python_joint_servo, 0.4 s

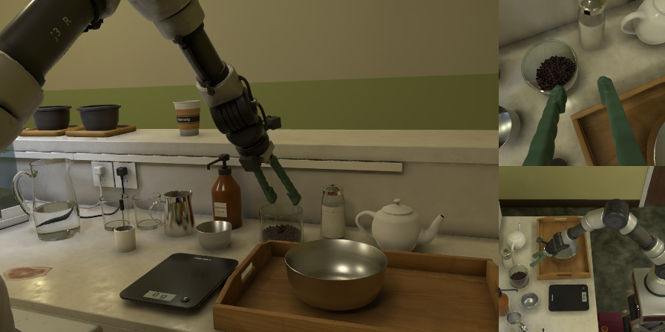R joints 13 40 0 101 -31 3 28, 708 -161 146, 57 -16 -80, -19 -98 6, 44. Torso joints 249. Camera -224 -470 429, 90 37 -21, 37 -93 -5
arm.servo_j([0.223, 0.693, -0.004, 1.755, -0.544, 0.047, 0.481])
arm.gripper.move(0.044)
torso.move(0.249)

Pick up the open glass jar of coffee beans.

arm.servo_j([0.268, 0.731, 0.036, 1.733, -0.513, 0.008, 0.498])
